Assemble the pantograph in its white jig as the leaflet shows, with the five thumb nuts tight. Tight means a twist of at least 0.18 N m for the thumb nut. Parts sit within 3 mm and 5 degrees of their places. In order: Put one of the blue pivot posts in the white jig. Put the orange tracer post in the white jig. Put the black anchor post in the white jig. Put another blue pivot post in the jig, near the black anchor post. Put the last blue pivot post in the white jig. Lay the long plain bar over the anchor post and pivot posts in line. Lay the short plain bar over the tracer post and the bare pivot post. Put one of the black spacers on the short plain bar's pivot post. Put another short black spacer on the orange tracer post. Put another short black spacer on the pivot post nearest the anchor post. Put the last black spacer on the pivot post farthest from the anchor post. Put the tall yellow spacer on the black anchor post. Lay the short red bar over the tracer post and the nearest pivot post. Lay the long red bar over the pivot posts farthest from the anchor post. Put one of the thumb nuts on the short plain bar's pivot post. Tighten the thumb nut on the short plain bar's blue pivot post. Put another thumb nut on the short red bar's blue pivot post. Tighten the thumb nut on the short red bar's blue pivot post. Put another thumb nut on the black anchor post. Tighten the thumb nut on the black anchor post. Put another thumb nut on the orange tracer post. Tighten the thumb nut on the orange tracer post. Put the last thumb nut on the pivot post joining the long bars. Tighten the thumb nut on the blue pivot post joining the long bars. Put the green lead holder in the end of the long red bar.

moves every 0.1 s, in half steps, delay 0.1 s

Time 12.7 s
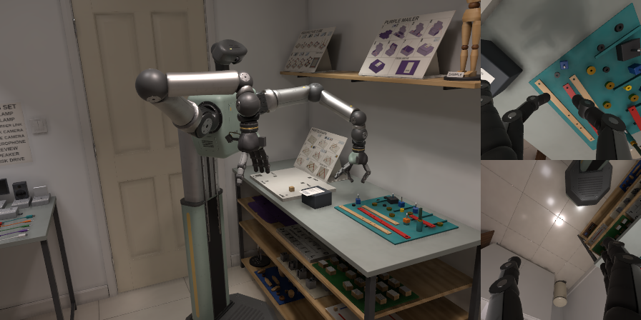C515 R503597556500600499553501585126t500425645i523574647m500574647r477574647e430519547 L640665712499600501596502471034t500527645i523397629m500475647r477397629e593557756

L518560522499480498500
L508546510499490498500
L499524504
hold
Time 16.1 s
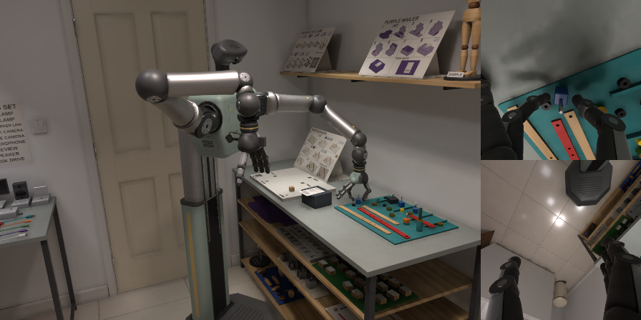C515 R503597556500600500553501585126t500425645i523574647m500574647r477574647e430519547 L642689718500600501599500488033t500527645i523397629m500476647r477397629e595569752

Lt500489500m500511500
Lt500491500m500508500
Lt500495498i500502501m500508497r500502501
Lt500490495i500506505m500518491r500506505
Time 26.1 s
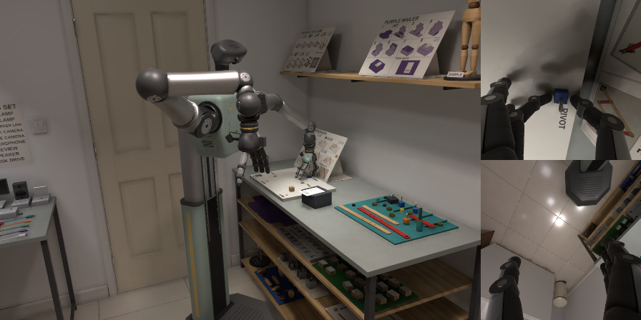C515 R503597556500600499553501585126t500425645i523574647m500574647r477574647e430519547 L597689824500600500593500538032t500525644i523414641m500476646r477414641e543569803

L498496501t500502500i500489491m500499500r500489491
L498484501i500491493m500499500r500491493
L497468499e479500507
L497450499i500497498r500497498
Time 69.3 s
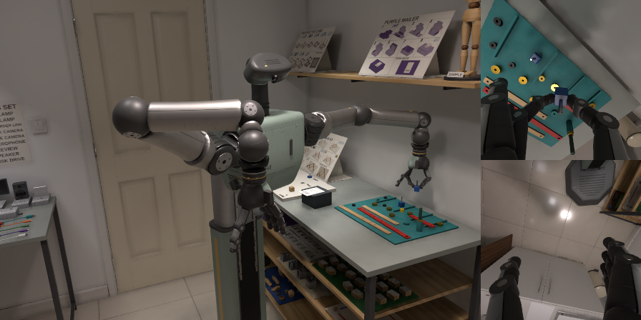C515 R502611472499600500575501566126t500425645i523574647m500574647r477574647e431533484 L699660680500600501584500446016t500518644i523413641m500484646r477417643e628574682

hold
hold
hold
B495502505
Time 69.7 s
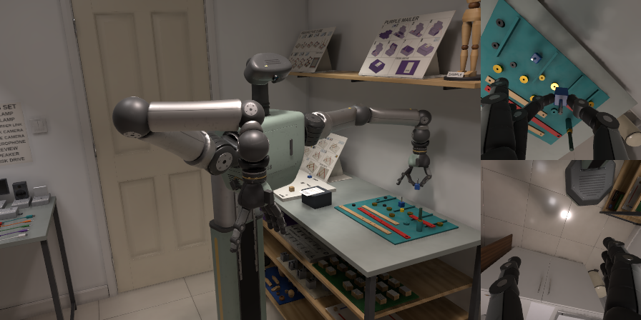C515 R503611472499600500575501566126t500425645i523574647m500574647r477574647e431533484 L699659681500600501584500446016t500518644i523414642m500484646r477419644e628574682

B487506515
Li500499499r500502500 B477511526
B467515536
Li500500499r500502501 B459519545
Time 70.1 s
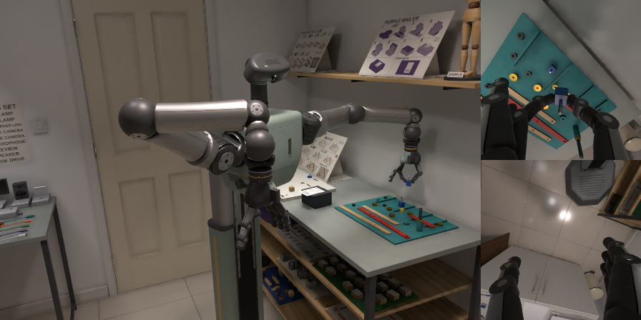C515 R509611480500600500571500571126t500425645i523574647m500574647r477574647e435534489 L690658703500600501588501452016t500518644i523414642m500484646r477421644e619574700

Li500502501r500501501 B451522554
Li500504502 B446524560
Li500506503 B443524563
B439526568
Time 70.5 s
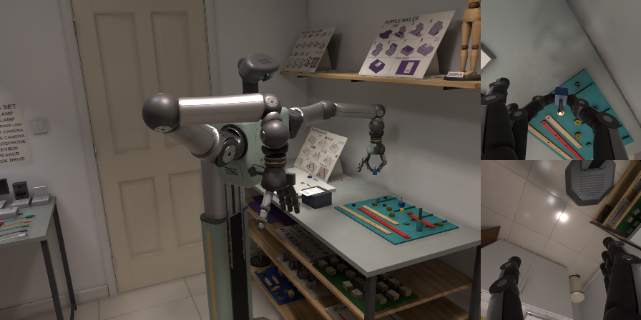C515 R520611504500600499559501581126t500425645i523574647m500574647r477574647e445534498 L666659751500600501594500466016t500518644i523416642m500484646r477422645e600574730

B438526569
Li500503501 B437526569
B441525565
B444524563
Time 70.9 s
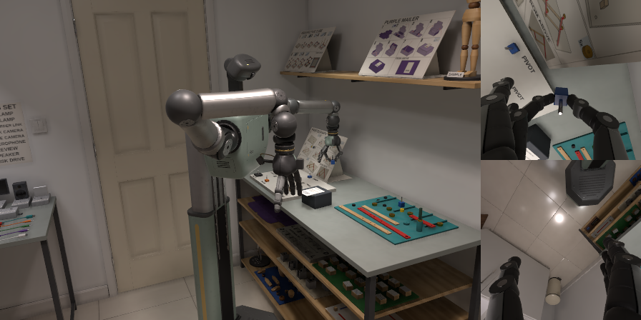C515 R529610540500600499539501592126t500425645i523574647m500574647r477574647e459533519 L615659814500600501599500488016t500518644i523422645m500484646r477422645e550574783

B450522556
B455520550
B463516541
B472512532
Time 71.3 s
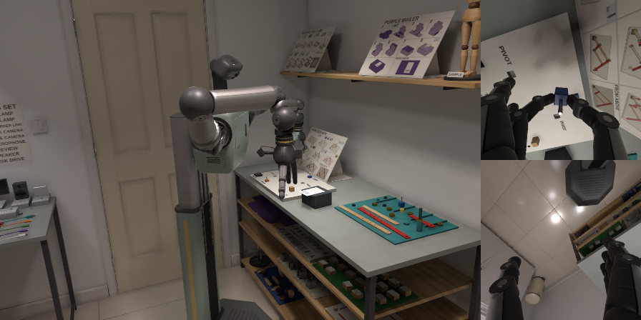C515 R531611564500600499525501597126t500425645i523574647m500574647r477574647e465533534 L574659848500600501600500504016t500518644i523422645m500484646r477422645e515574808

B481509521
B491505511
hold
hold
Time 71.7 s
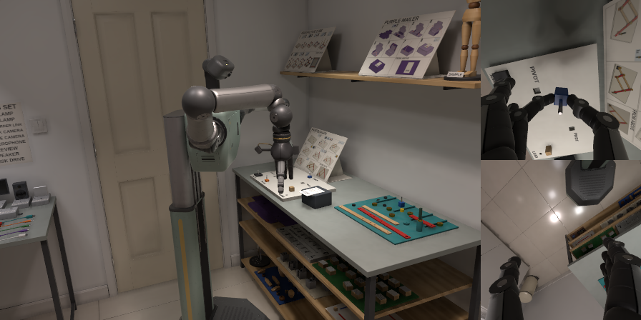C515 R531610571500600499521501598126t500425645i523574647m500574647r477574647e466533537 L562658856500600501600500508016t500518644i523422645m500484646r477422645e505574814

hold
hold
hold
hold
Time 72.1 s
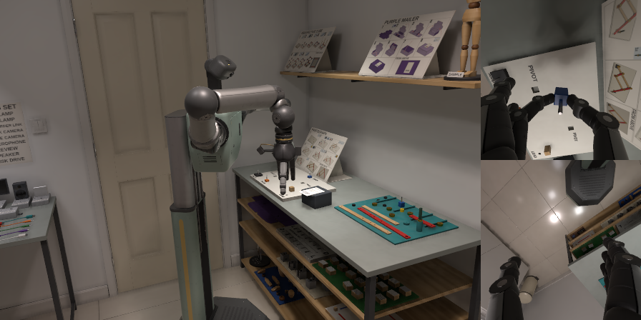C515 R532611570500600499521501598126t500425645i523574647m500574647r477574647e466533537 L563659856500600501600500508016t500518644i523422645m500484646r477422645e505574814

hold
hold
hold
L477518480500490500500
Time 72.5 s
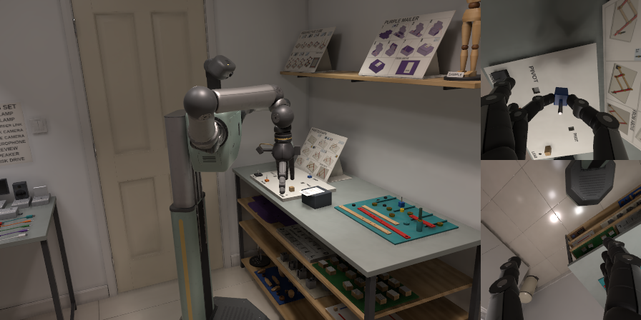C515 R532611570500600499521501598126t500425645i523574647m500574647r477574647e466533537 L563659856500600501600500508016t500518644i523422645m500484646r477422645e505574814

L451540461501480502500
L435552450501476502500
L434558446501476502500
L441558448501476502500
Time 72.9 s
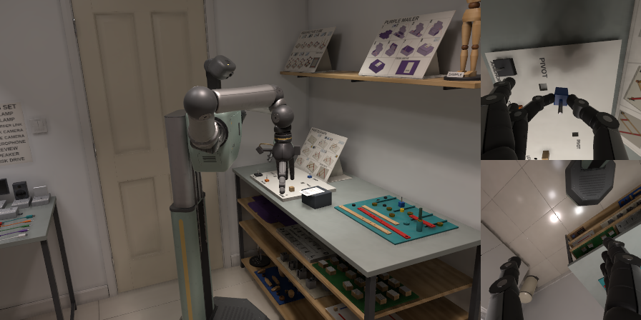C515 R531611570500600499521501598126t500425645i523574647m500574647r477574647e466533537 L552669847498600502597501524016t500518644i523422645m500484646r477422645e492568816

L450558456498480501500
L467550471498486501500
L481538487
L494520494500498500500
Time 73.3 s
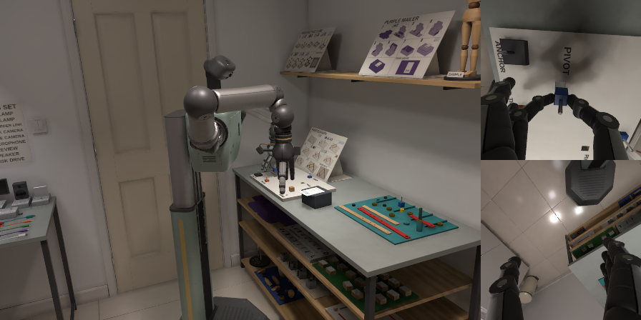C515 R531611570500600499521501598126t500425645i523574647m500574647r477574647e466533537 L545680840497600501594502534016t500518644i523422645m500484646r477422645e489567816

hold
hold
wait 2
L498506501
L499514503
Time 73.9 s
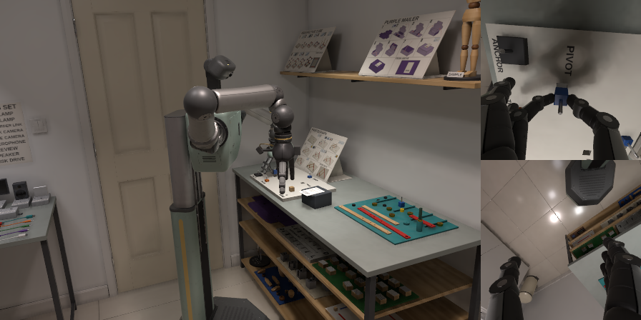C515 R531611570500600499521501598126t500425645i523574647m500574647r477574647e466533537 L544681840497600501594502534016t500518644i523422645m500484646r477422645e489568816

L498514501
L499512498
L499508498
L497506499
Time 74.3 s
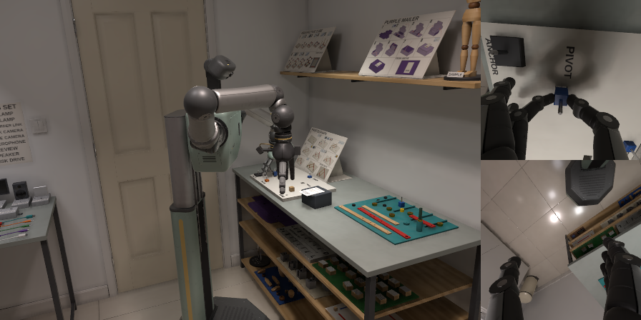C515 R531611570500600499521501598126t500425645i523574647m500574647r477574647e466533537 L545685840497600501594502534016t500518644i523422645m500484646r477422645e491569816

L497506499
L497504499
L497502499
hold
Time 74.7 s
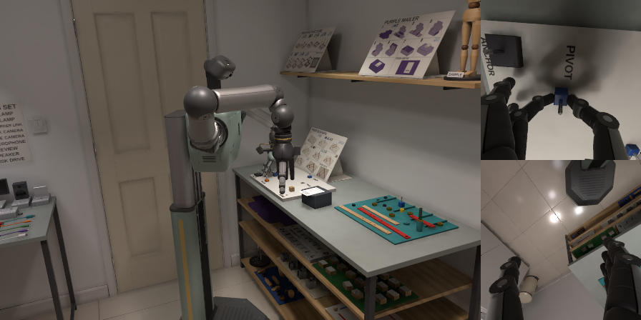C515 R531611570500600499521501598126t500425645i523574647m500574647r477574647e466533537 L544686840497600501594502534016t500518644i523422645m500484646r477422645e492569816

hold
hold
L498504501
L498510501
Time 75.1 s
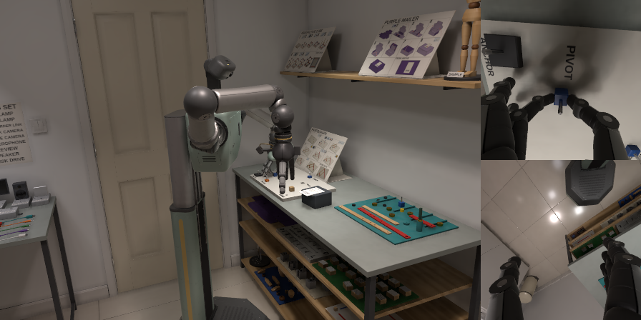C515 R531611570500600499521501598126t500425645i523574647m500574647r477574647e466533537 L544687840497600501594502534016t500518644i523422645m500484646r477422645e492569816

L499508498
Lt500487495m500521491
Lt500495499m500508498
Lt500501500m500500501
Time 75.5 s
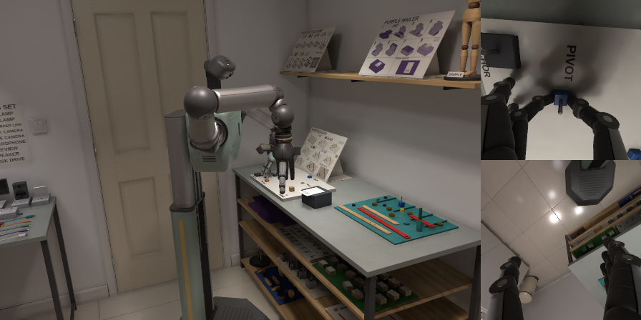C515 R531611570500600499521501598126t500425645i523574647m500574647r477574647e466533537 L544689840497600501594503534017t500518644i523422645m500484646r477422645e493570816

Lm500499500
Lt500501499
Lm500500499
Lt500503500m500498499
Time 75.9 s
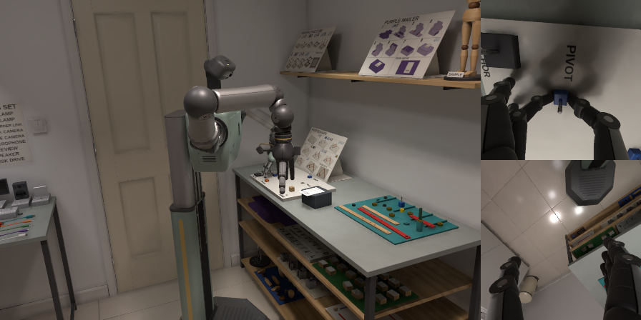C515 R531611570500600499521501598126t500425645i523574647m500574647r477574647e466533537 L545688840497600502594502534021t500520644i523422645m500482647r477422645e493570816

Lt500507500i500492496m500493499r500492496
Lt500507501i500484491m500493500r500486492
Li500483490m500495500r500486492
L497494499i500484490r500487491
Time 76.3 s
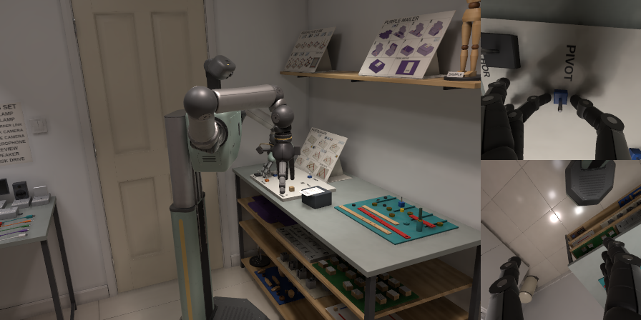C515 R531611570500600499521501598126t500425645i523574647m500574647r477574647e466533537 L545688840497600502594502534033t500526645i523410638m500476646r477411640e493570816

L497486499t500502500i500490492m500499500r500488491
L497474499t500502500i500493494m500498500r500490492e484498501
L497458499t500502500i500496496
L496448499498500501500
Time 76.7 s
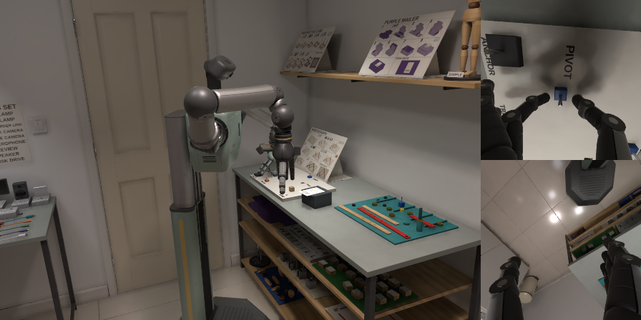C515 R531611570500600499521501598126t500425645i523574647m500574647r477574647e466534538 L545683840497600502594502534036t500528645i523399630m500474646r477399631e490569816

L497450499i500498499
L497462499r500499499
L499478498
hold
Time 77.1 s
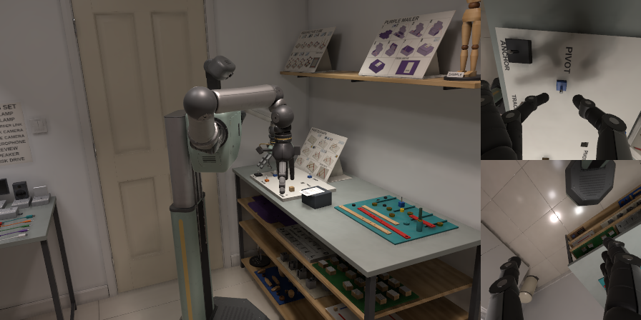C515 R531611570500600499521501598126t500425645i523574647m500574647r477574647e466533538 L545675840497600501594503534038t500528645i523397629m500473646r477398629e487567816

hold
hold
B502499497
B507497488
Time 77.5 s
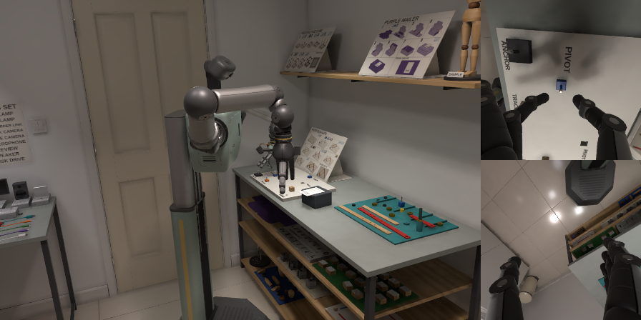C515 R531611570500600499521501598126t500425645i523574647m500574647r477574647e466533537 L545676840497600500594503534038t500528645i523397629m500473646r477398629e488567815

B515493476
B524490463
B531486452
B537483442
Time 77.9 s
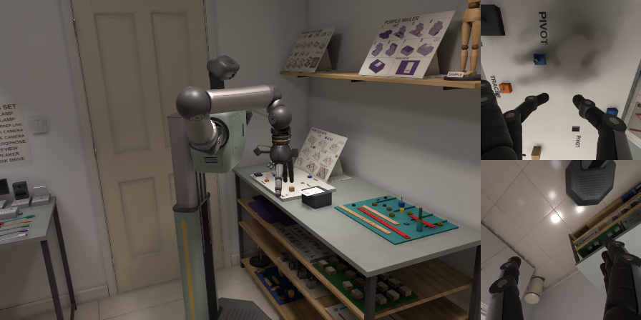C515 R528610557500600499531501595126t500425645i523574647m500574647r477574647e460534531 L570676824497600501597503524038t500528645i523397629m500473646r477398629e510567805

B542480434
L497496499 B545478428
B547477425
B547477424
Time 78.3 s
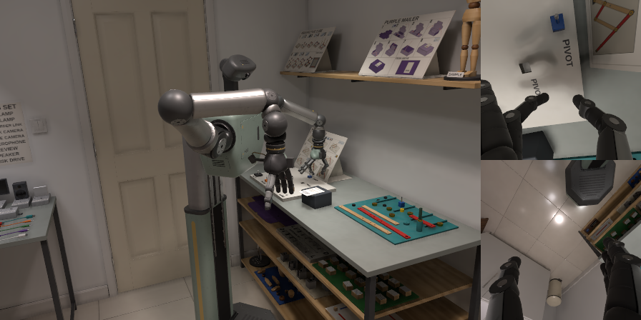C515 R519611531500600500550501586126t500425645i523574647m500574647r477574647e446534520 L615676783497600501600503503038t500528645i523397629m500473646r477398629e553567778

B547477424
B544478429
B542480433
B536483442
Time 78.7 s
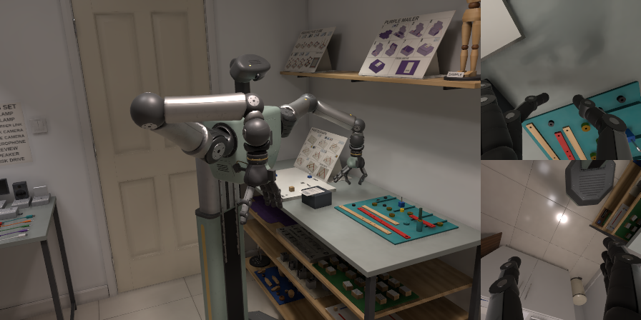C515 R504611509499600500566501575126t500425645i523574647m500574647r477574647e433534513 L648676738497600502599503484038t500528645i523397629m500473646r477398629e582567749

B530486452
B523490463
B515494476
B507497489
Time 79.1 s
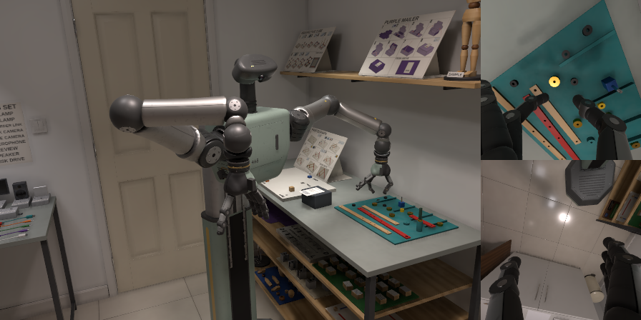C515 R491611495500600500576500565126t500425645i523574647m500574647r477574647e419534509 L666675702498600503595503470038t500528645i523397629m500473646r477398629e605567718

hold
hold
hold
hold
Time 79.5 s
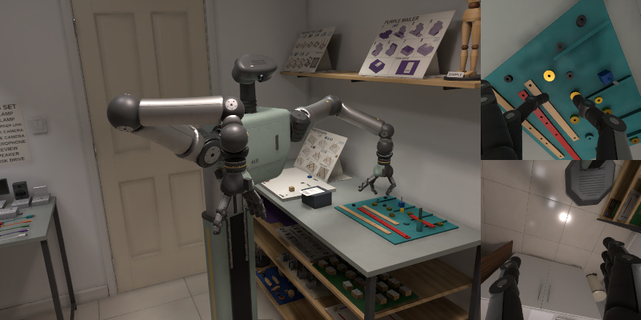C515 R491610496500600499576501565126t500425645i523574647m500574647r477574647e419534509 L666675702498600502595503470038t500528645i523397629m500473646r477398629e605567717

hold
hold
hold
hold
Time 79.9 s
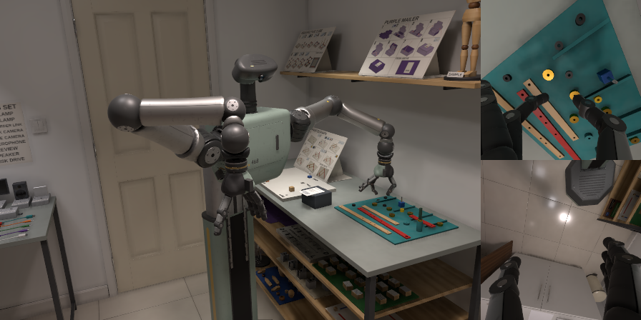C515 R491611495499600500576501565126t500425645i523574647m500574647r477574647e420533509 L666675701498600503595503470038t500528645i523397629m500473646r477398629e605567717

L511486501500490500500t500498500m500502500
L527476498499480498500t500496499m500505499r500501501
L539480496499472498500t500499500m500501500r500499500
L544490498499466498500t500497499m500503499r500500501
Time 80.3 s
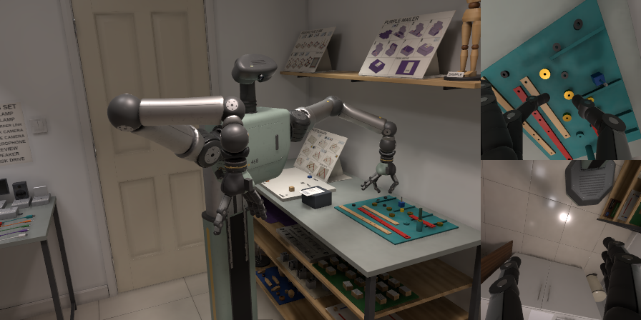C515 R491611495500600500576501565126t500425645i523574647m500574647r477574647e420534509 L670673702498600502598502480033t500527645i523397629m500476646r477398629e606567716

L544496500499464498500t500500501m500499501r500500499
L544496500499466498500r500501500
L544498498499466498500r500499499
L546502498499466498500t500501500
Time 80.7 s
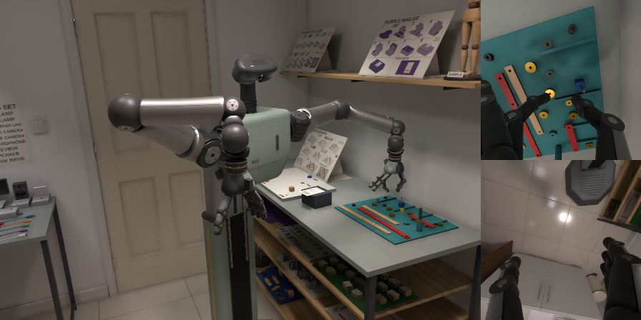C515 R491611495499600500576501565126t500425645i523574647m500574647r477574647e420534509 L681672701499600501600501509034t500526645i523397629m500475647r477398629e614572709

L544506498501468497500
L535512499501470497500
L525522500501480497500
L513526500500490500500
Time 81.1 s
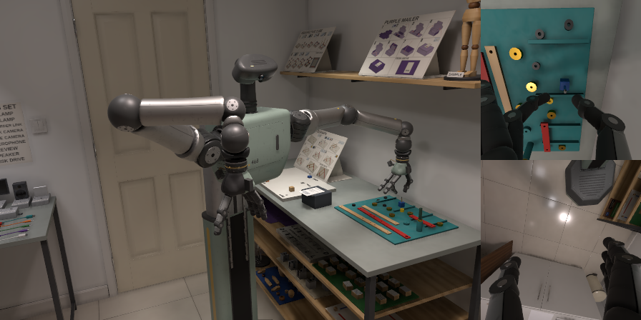C515 R491611495499600500576501565126t500425645i523574647m500574647r477574647e420534509 L689675701500600501596500529034t500527645i523397629m500475647r477397629e619577704

L503518501500496500500
hold
hold
hold
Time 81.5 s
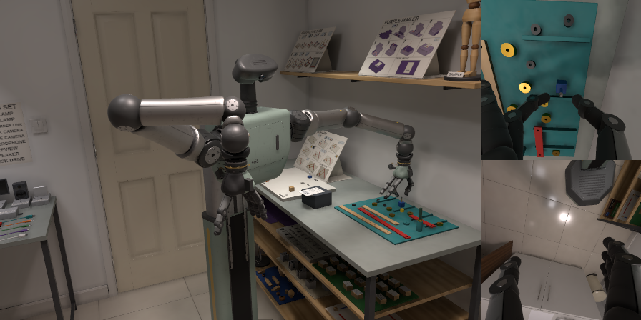C515 R491611495499600500576501565126t500425645i523574647m500574647r477574647e419534509 L690678701500600501595500532035t500527645i523397629m500475647r477397629e622579701

hold
hold
L499496498
hold
hold
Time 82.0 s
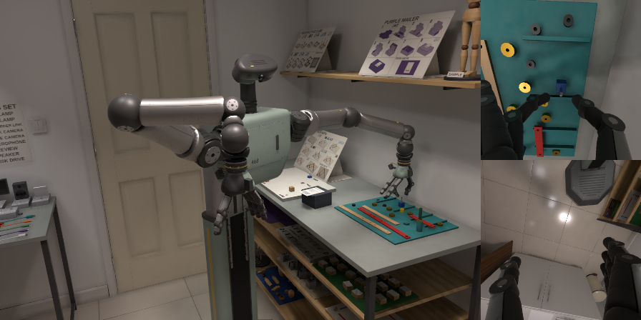C515 R491611495499600500576501565126t500425645i523574647m500574647r477574647e420534509 L691678701500600501595500531035t500527645i523397629m500475647r477397629e622579700

L497498499
hold
hold
L496520501
L496542499
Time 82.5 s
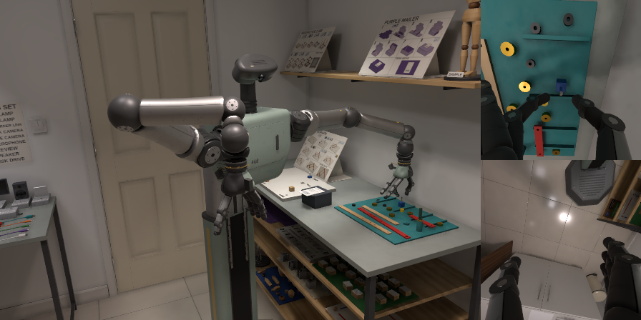C515 R491611495499600500576501565126t500425645i523574647m500574647r477574647e420534509 L691678701500600501595500531035t500527645i523397629m500475647r477397629e622579700

L496548499
L498540501501498497500
L496524501
hold
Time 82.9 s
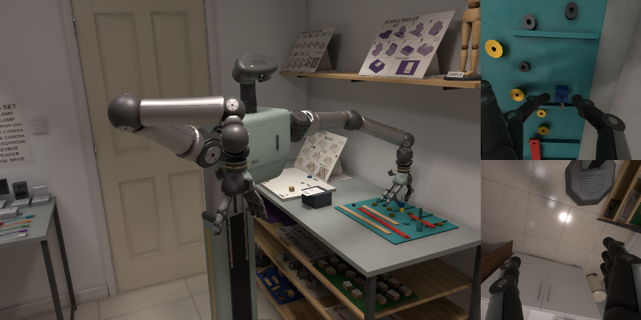C515 R491611495499600500576501565126t500425645i523574647m500574647r477574647e420534509 L690688701500600502595499532035t500527645i523397629m500475647r477397629e623583698

hold
hold
hold
Lt500496500m500504500
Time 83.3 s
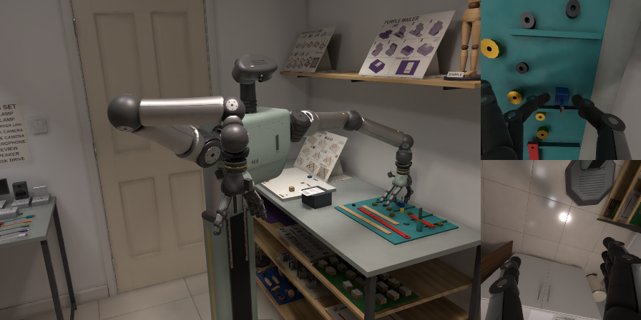C515 R491611495499600500576501565126t500425645i523574647m500574647r477574647e419534509 L690688701501600502595499532035t500527645i523397629m500475647r477397629e623583698

Lt500493500m500507500
Lt500490500m500510500
Lt500488500m500511500
L498498501t500497499m500505498r500501501
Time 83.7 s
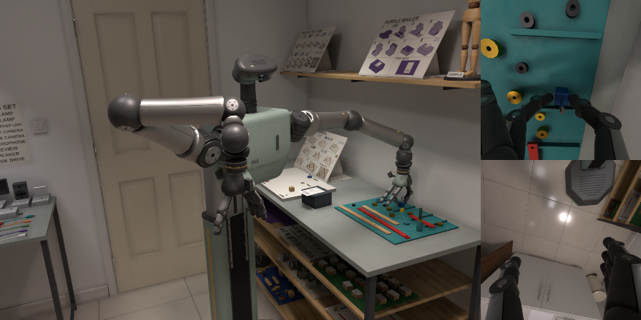C515 R491611495499600500576501565126t500425645i523574647m500574647r477574647e420534509 L690688701501600502595499532019t500519645i523397629m500483647r477397629e623582698

Lt500492496i500503502m500514494r500505504
Lt500486493i500506505m500524488r500506505
Lt500481491i500506505m500527486r500506505
L497492499t500482492i500506505r500506505
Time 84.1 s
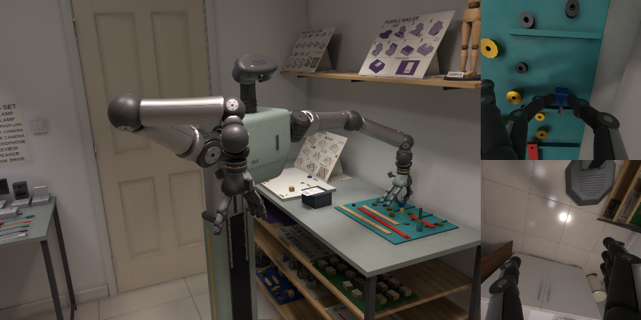C515 R491611495499600500576501565126t500425645i523574647m500574647r477574647e420534509 L690689701501600502595499532017t500518644i523401632m500484646r477401632e623583698

L496480499i500506505m500527487r500506505
L496460501i500507505r500507505
L498438501i500507505r500507504
L497424499r500507504
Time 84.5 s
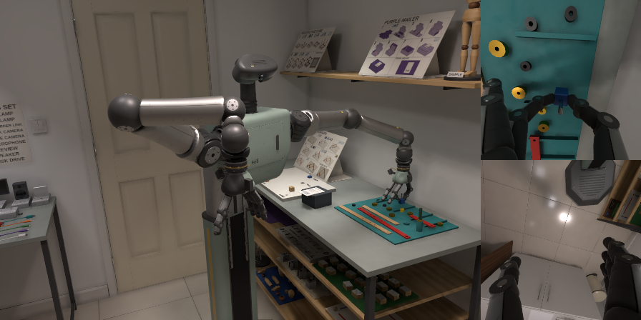C515 R491611495499600500576501565126t500425645i523574647m500574647r477574647e419534509 L690681701501600502595499532016t500518644i523409639m500484646r477410639e622580701

L498418501i500505503r500507504
L496424499i500503502r500507504
L496440499r500507504
L498460501i500502501r500506503
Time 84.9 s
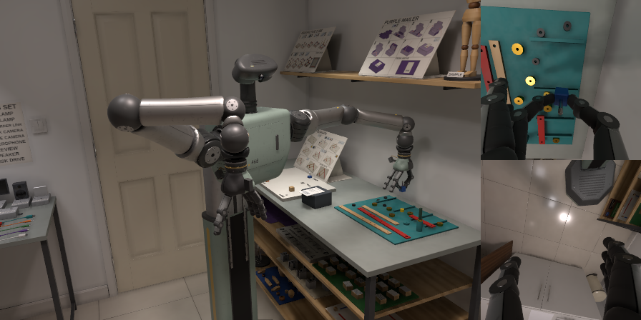C515 R491611495499600500576501565126t500425645i523574647m500574647r477574647e420534509 L690666701501600501595499532016t500518644i523413641m500484646r477418643e619575704

Li500501500
hold
Li500502501r500502501
Li500504502
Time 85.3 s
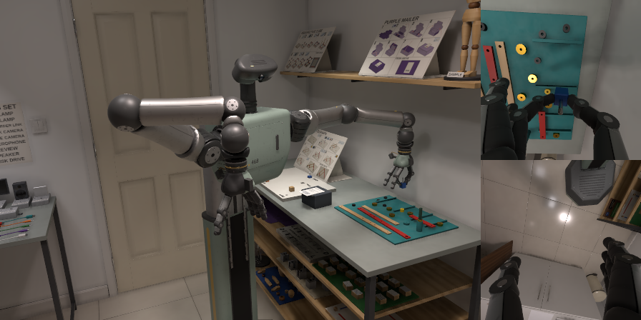C515 R491611495499600500576501565126t500425645i523574647m500574647r477574647e420534509 L690664701500600501595499532016t500518644i523415642m500484646r477421645e619575704

B497500503
B486501512
Li500503501 B472502526
B458503538
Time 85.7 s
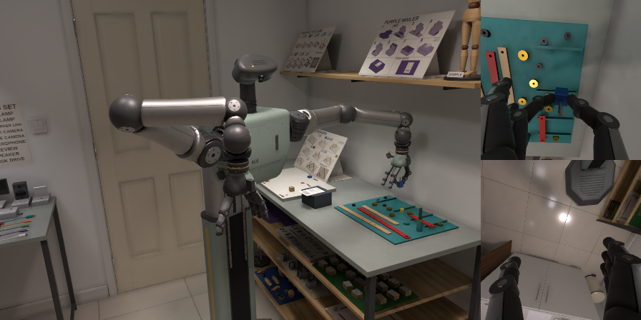C515 R494612498499600500574500568126t500425645i523574647m500574647r477574647e420534511 L685664711500600502593499536016t500518644i523419644m500484646r477423646e613575713

L490494514497500499500 B448504547
Li500502501 B441504553
B440503554
B443503552
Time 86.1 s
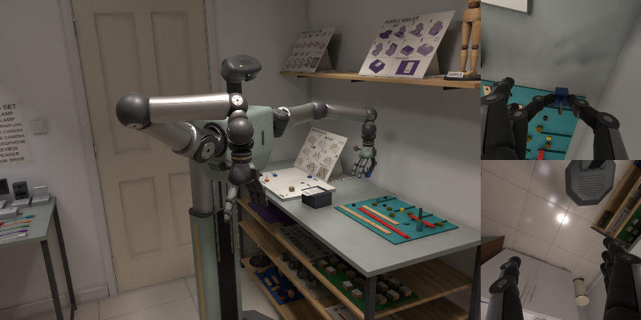C515 R496610518500600499564501577126t500425645i523574647m500574647r477574647e422534517 L657664754500600501588500548016t500518644i523421645m500484646r477423646e591575740

B450503546
B460502537
B474502524
B489501511
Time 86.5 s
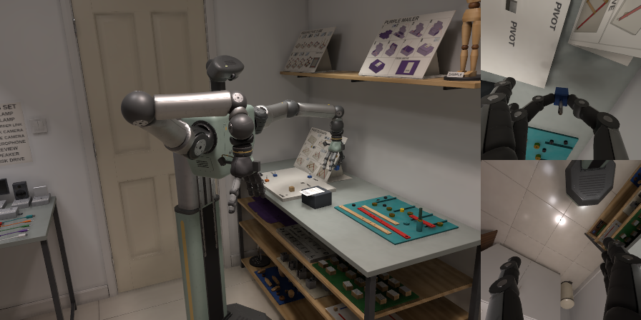C515 R496610535500600499553501585126t500425645i523574647m500574647r477574647e424534526 L625663790501600501581499559016t500518644i523422645m500484646r477423646e557575771

hold
hold
hold
hold
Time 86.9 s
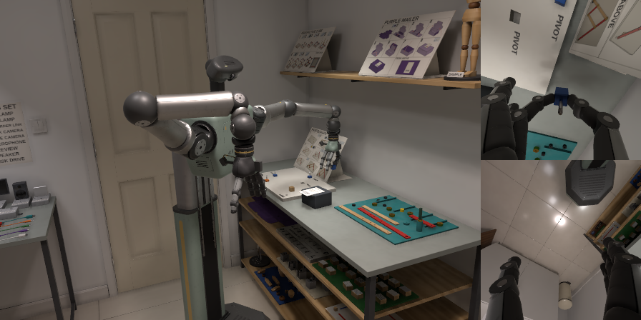C515 R498611534499600500553501585126t500425645i523574647m500574647r477574647e425534526 L626664789500600501581500559016t500518644i523422645m500484646r477423646e557575772

L491496505500500500500
hold
hold
R501502496
